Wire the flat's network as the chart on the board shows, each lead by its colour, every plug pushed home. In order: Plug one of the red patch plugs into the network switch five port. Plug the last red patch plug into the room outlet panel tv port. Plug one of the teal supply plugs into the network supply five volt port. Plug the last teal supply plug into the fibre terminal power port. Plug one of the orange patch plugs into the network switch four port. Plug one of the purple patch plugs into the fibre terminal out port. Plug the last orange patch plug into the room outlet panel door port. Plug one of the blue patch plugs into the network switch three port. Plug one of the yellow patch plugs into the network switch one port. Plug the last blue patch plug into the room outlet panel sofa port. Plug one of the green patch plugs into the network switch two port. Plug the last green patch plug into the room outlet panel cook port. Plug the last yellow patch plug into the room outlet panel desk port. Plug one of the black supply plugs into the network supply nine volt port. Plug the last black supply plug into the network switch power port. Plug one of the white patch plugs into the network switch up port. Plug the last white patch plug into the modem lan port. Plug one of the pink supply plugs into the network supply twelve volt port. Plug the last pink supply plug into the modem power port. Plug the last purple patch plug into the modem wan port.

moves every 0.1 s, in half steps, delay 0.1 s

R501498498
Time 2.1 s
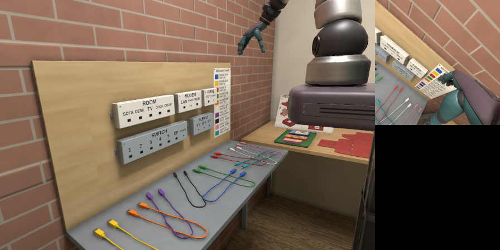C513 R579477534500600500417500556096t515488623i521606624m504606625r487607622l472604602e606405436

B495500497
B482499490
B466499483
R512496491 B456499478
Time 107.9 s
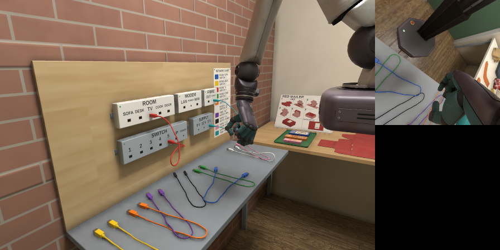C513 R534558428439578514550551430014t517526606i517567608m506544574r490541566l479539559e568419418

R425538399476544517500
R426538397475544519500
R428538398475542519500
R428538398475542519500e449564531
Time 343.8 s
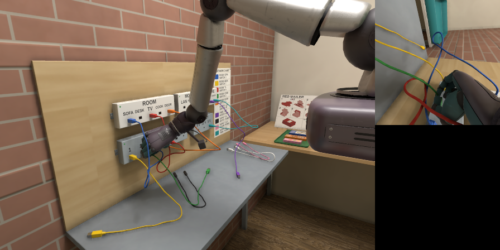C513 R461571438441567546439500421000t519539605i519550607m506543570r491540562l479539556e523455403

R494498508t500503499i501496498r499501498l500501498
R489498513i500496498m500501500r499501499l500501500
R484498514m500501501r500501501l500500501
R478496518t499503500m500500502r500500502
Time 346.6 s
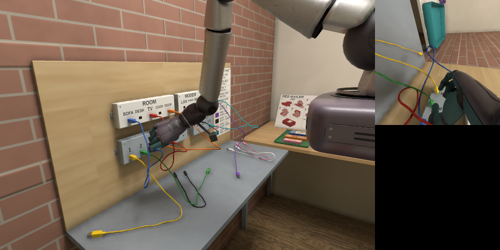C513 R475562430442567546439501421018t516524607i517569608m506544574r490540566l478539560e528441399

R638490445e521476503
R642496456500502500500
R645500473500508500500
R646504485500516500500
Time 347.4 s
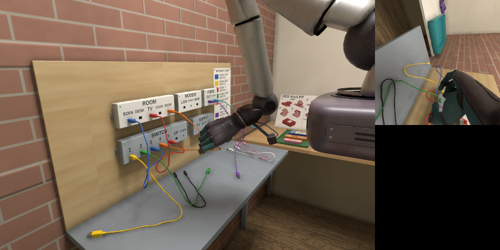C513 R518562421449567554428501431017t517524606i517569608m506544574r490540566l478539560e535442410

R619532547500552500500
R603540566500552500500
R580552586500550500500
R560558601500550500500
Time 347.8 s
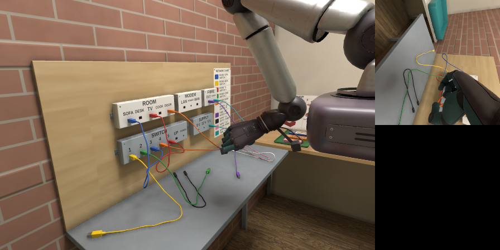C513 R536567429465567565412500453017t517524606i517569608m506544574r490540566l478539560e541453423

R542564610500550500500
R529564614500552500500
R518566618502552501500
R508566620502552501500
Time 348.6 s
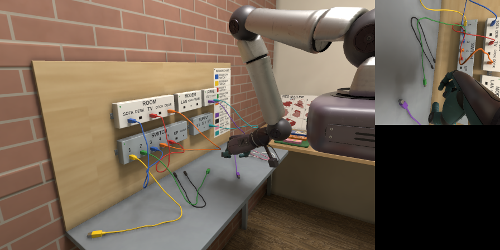C513 R544587465504567574400500505017t517524606i517569608m506544574r490540566l478539560e545466432

R413542591500536500500
R408534575500526500500
R410526561
R418520549
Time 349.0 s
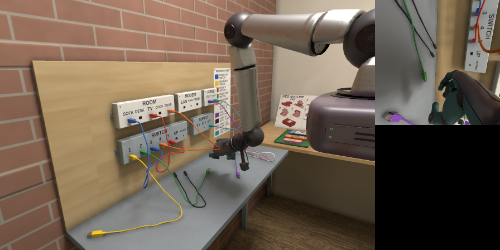C513 R532594480518567572403501524017t517524606i517569608m506544574r490540566l478539560e540470429

R431516540
R445512531
R465506521
hold
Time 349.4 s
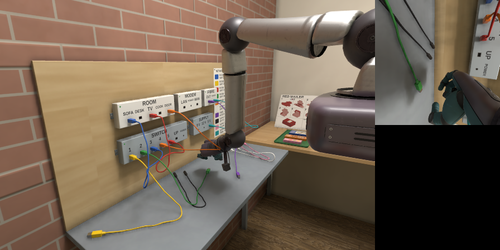C513 R521597486520567572403501526017t517524606i517569608m506544574r490540566l478539560e537473428

R494500504
hold
hold
hold
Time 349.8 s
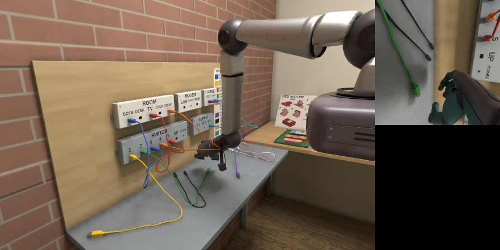C513 R520597487520567572403501526017t517524606i517569608m506544574r490540566l478539560e537474427

R500514496499502502500e504516506
R501530494499504502500
R500546491501508503500
R499556488502508501500
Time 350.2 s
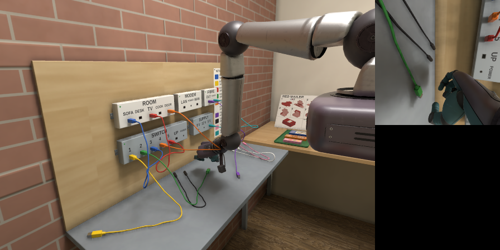C513 R520601486520567571404500528017t517524606i517569608m506544574r490540566l478539560e537477428

R498556490
R500550491500504500500
R501540494
R502532496500502500500
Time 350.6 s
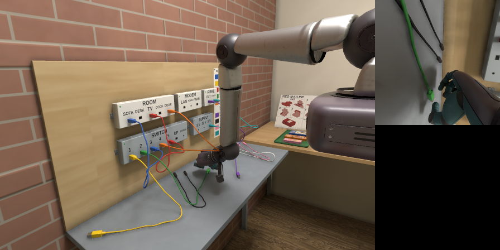C513 R519609485522567571405500530017t517524606i517569608m506544574r490540566l478539560e535485428

R501520498
hold
hold
hold
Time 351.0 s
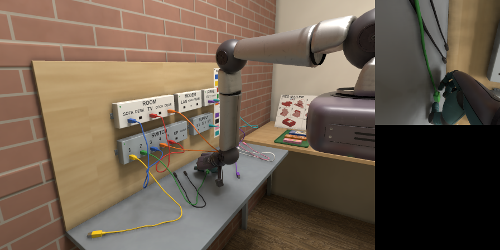C513 R519612485523567571405500531017t517524606i517569608m506544574r490540566l478539560e535488427

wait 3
R501498498
hold
hold
Rt501503500i501495500
hold
Rt501503500i501495500
Rt500503500i500495500
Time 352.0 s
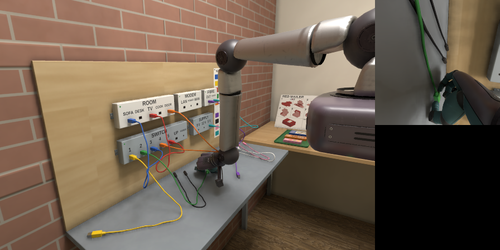C513 R519612485523567571405500531012t518527607i518565608m506544574r490540566l478539560e535488427

Rt500503500i500495500
Rt500503500i501495500
Rt500503500i501494500
Rt500503500i501494500
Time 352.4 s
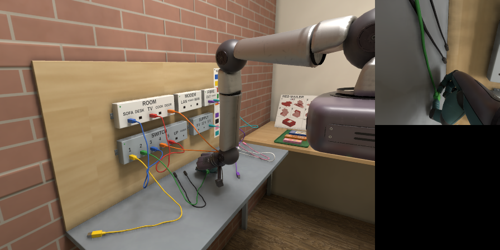C513 R519612485523567571405500531005t518531607i519559609m507544574r490540566l478539560e535488427

Rt500503498i500496497
Rt502514492i503487490m500500497r500500498l501500498
Rt503523485i505479483r500500497
Rt503525484i506476481m500500497l501500497
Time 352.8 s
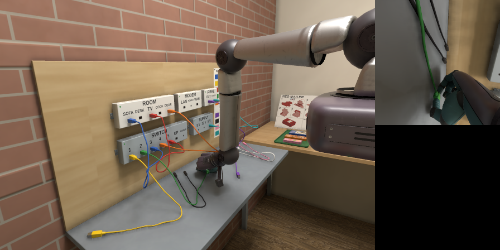C513 R519612485523567571405500531004t518532606i518558608m507544572r490540565l479539558e535488427

Rt503527483i506474480m500500497r500500497
Rt503526482m500500497r500500497l500500498
R500500500i506474479m500500497l500500498
Rm500500497r499500497l500500498
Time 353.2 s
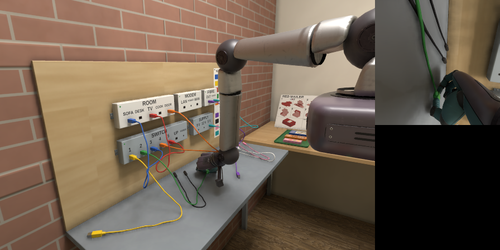C513 R519611485523567571405500531003t518533607i519559609m507544568r491540560l479539555e535488427

hold
Ri506473478m500500497r500501497l500501498
hold
R505490498m500500497l500501498
R511470496
R529450490502496501500m500501499r499501499l500501499
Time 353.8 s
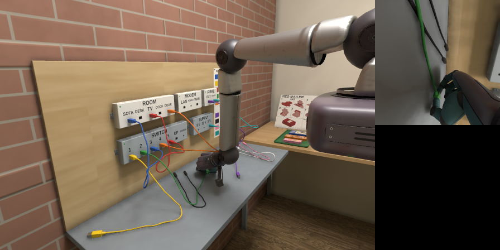C513 R520610485523567571405500531003t518534607i519559609m507544563r490541557l478541552e535487427

R557434479502490501500
R584426465502482501500e536428522
R600418455503470499500r500502499e549426528
R596408445503460499500
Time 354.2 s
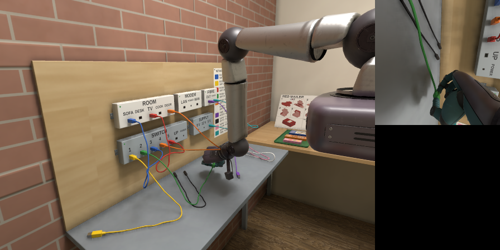C513 R529600481517566573403500523003t519534607i519559609m507545563r490542556l478541551e539476430

R585400437503454499500
R567390431502450501500
R551384427502450501500
R541378426504448502500
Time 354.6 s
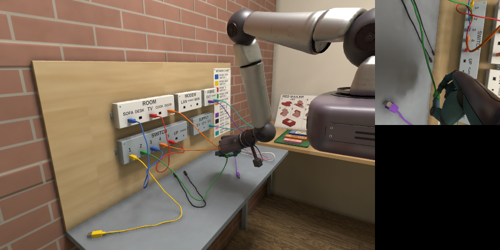C513 R540583471498565576400500498003t519534607i519559609m507545563r490543556l478541551e546463431

R532376426504448502500
R525376426504448502500
R516376426504448502500
R503378426504448502500
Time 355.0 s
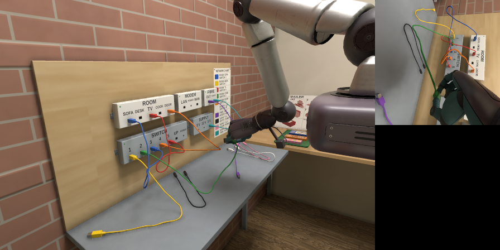C513 R543564460477563574404499471003t519534607i519559609m507545563r490543556l478541551e549448427

R488382425504448502500
R467386426504448502500
R449392426504448502500
R432402429504450502500
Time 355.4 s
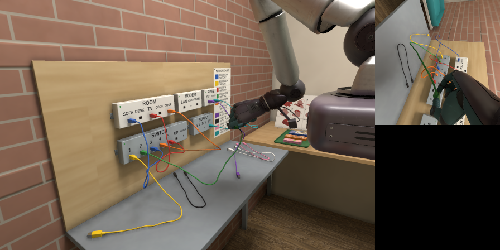C513 R540548449459562567414499449003t519534607i519559609m507545563r490543556l478541551e551436419

R417410433504452502500
R401420443504460502500
R387430458504472502500
R376442481501482503500
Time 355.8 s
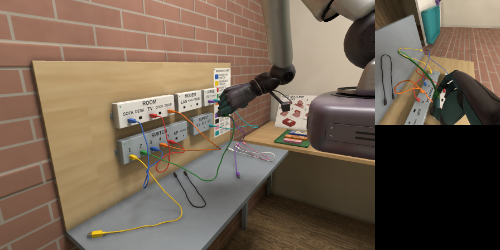C513 R524533439443560556430500428003t519534607i519559609m507545563r490543556l478541551e552420401

R370458505
R373474531
R383488547
R399496555
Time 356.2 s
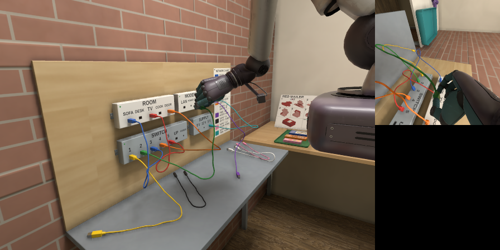C513 R504529441440560553433499426003t519534607i519559609m507545563r490543556l478541551e549418394

R415500554
R427502549
R437504543
R443508539
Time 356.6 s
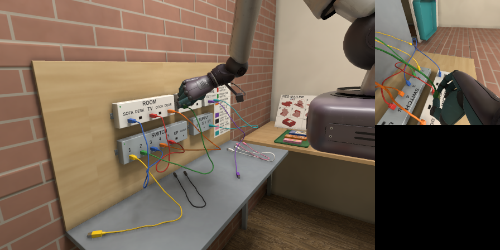C513 R491529450440560553433499426003t519534607i519559609m507545563r490543556l478541551e545422396

R449514535
R453520533
R459524529
R464528524
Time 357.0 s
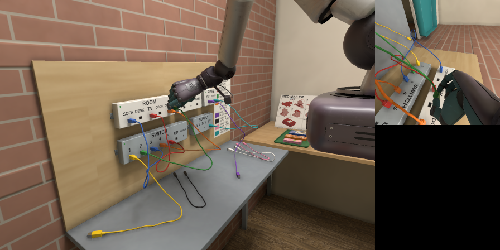C513 R483532455440560553433499426003t519534607i519559609m507545563r490543556l478541551e541427399

R468528520e471536513
R472530517
R475528514
R480522513
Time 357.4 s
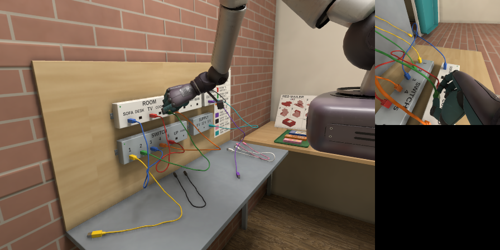C513 R478536458440560553433499426003t519534607i519559609m507545563r490543556l478541551e537433401

hold
hold
Rt501525482i506473477
hold
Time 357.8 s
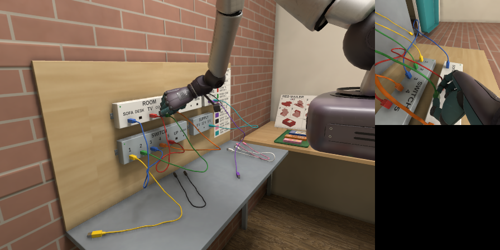C513 R476538459440560553433499426003t518534607i519559609m507545563r490543556l478541551e535435402

hold
hold
hold
hold
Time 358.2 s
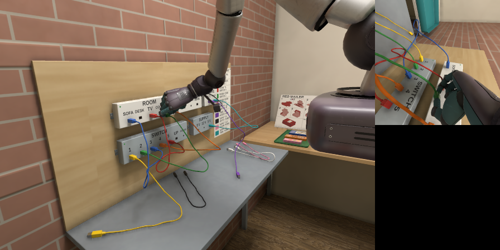C513 R476538459440559553433499426003t516534607i519559609m507545563r490543556l478541551e535435402

hold
R502498501
R498498508496500505500
R497496514491500509500
R494496517
R493498514
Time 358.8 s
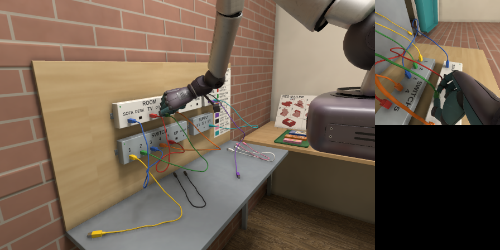C513 R476538460439559552433496426003t516534607i519559609m507545563r490543556l478541551e536436404

R494498508500500500500
R495500502504500495500
R495502497506498492500
R493502496505496489500
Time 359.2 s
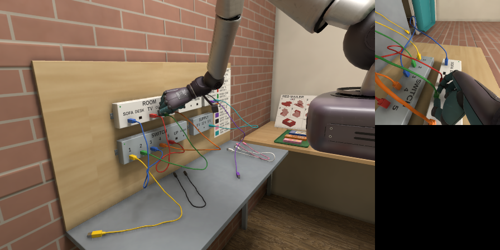C513 R475538462439560552433496426003t516534607i519559609m507545563r490543556l478541551e535437404

R494500499497490487500
R496496505489484486500
R496492507486480488500
R500492509484482492500
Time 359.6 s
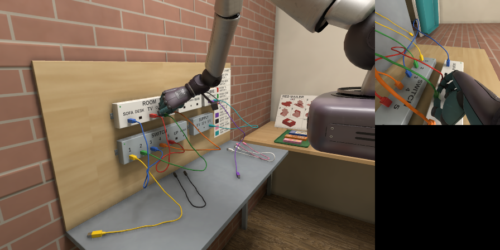C513 R474538462440564548437498422003t517534607i519559609m507545563r490543556l478541551e535437405

R501494507487488494500
hold
hold
hold
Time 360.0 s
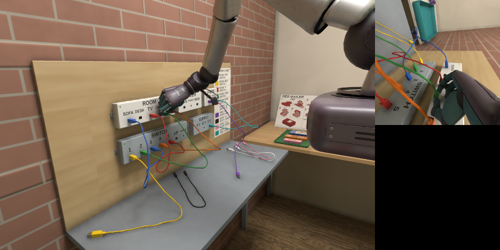C513 R474538462439569540442495419003t517534607i519559609m507545563r490543556l478541551e535439406

hold
Rt504525483
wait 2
R498498504
R495498506498500499500
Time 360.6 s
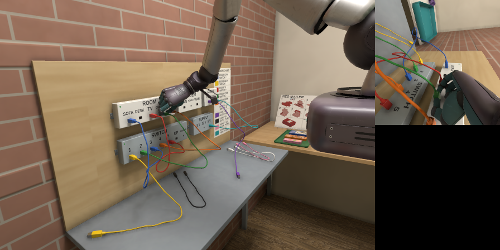C513 R474538462440569539442495419003t517534607i519559609m507545563r490543556l478541551e535439406

R491498509
R490498511
hold
hold
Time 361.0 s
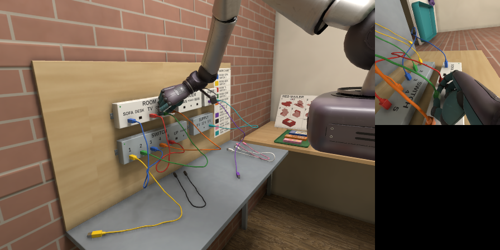C513 R474538463440570539442495419003t517534607i519559609m507545563r490543556l478541551e535439407

hold
R498498504t503520488i505478484
R501498503t501507497i501491496
R502500501t500499500i500501500
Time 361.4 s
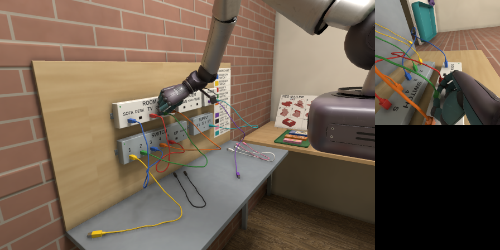C513 R474538463440570539442495419003t517533607i518559609m507545563r490543556l478541551e535439407

Rt500497500i500503500
R505500498503502499500t500495500i500506500
R511500496504502500500t499490501i499509499m500499505r500498504l500499502
R518502491507504499500t499489502i499506499m500500506r500499503l501498505
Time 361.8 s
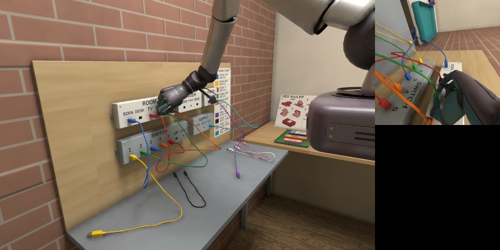C513 R473538462440570540441496419008t517531606i518563608m507545564r490543557l478541552e535439406

R527502486509504500500t500489501i499505499m500500506r500498506l500499504
R532502485509506500500m500500506r500499504
R534502485508506502500t501490501i499504501r500500504l500500502
R525500490i500500501m500499503r500500502
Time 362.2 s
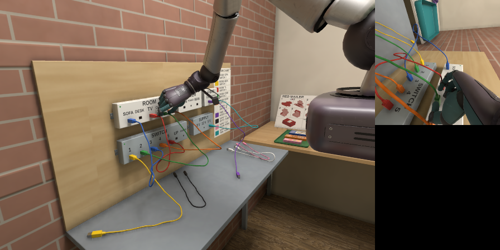C513 R477538460441568544439500420019t517523607i517568607m507544572r490541563l478540556e536436404

Rt501500500i500499500r500500502l501500502
Rt501503499m500500501r500500502
Rt501504499r500500502l500500502
Rt501504499r500499501
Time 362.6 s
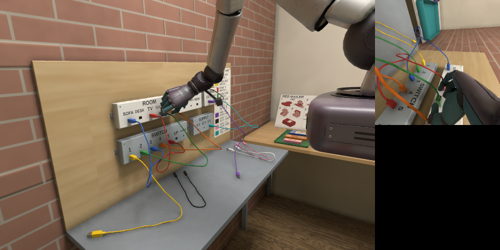C513 R478538460441567545439500421017t517523606i517568608m507544574r490541565l478540558e536435403

Rt500503500r500499501l500499501
hold
hold
Rt500501500
